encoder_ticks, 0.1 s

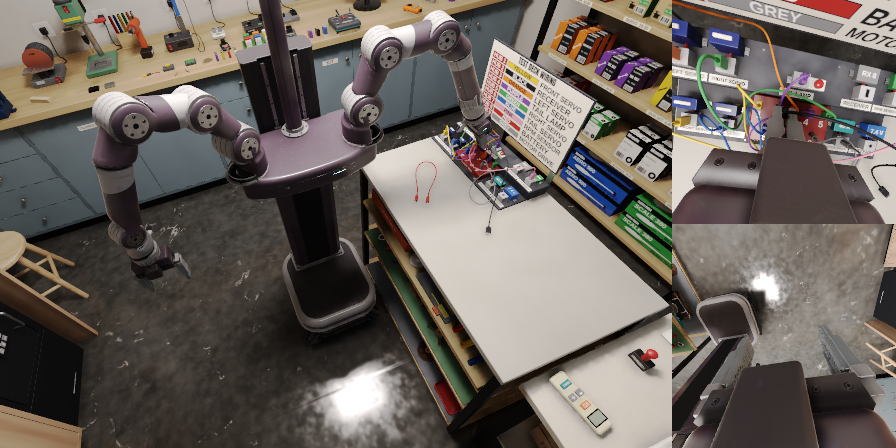R joints 60 28 27 103 0 22 -60, 237 -499 121, 0 0 -100, 0 -100 0, 94. L joints 86 22 53 80 52 -1 -47, 92 651 102, 2 43 -90, 100 0 2, 8. Torso joints 775. Base. Camera 917 -177 978, -61 17 -78, 36 93 -8
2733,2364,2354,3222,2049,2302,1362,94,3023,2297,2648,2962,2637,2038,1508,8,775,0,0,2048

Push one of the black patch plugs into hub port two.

2733,2364,2354,3222,2048,2301,1363,94,3038,2308,2732,2860,2621,2047,1511,0,775,0,0,2048
